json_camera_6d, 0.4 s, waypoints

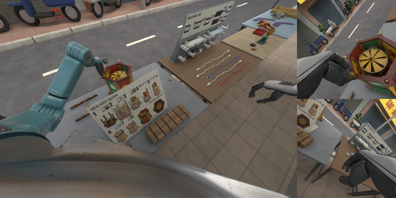R 540 -5 497, 1 53 85, -36 -79 50, 21, tips 15 29 124, 24 65 125, 6 65 125. L -294 -162 624, 0 56 83, 27 80 -54, 8, tips 15 -35 124, 24 -59 125, 6 -57 124. Base. Head 15 56. Camera 647, 0 -56 -83
{"right": {"position": [0.540, -0.005, 0.497], "rotation": [-0.934, 0.308, -0.178, -0.356, -0.788, 0.502], "gripper": 0.021, "thumb": [0.015, 0.029, 0.124], "index": [0.024, 0.065, 0.125], "middle": [0.006, 0.065, 0.125]}, "left": {"position": [-0.294, -0.162, 0.624], "rotation": [0.963, -0.226, 0.150, 0.271, 0.795, -0.542], "gripper": 0.008, "thumb": [0.015, -0.035, 0.124], "index": [0.024, -0.059, 0.125], "middle": [0.006, -0.057, 0.124]}, "base": [0.000, 0.000, 0.000], "head": [0.263, 0.978]}

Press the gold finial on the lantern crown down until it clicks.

{"right": {"position": [0.540, -0.004, 0.498], "rotation": [-0.934, 0.308, -0.179, -0.356, -0.788, 0.502], "gripper": 0.022, "thumb": [0.015, 0.029, 0.124], "index": [0.024, 0.065, 0.125], "middle": [0.006, 0.065, 0.125]}, "left": {"position": [-0.293, -0.156, 0.634], "rotation": [0.963, -0.221, 0.154, 0.270, 0.797, -0.541], "gripper": 0.019, "thumb": [0.015, -0.030, 0.124], "index": [0.024, -0.063, 0.125], "middle": [0.007, -0.064, 0.126]}, "base": [0.000, 0.000, 0.000], "head": [0.245, 0.978]}
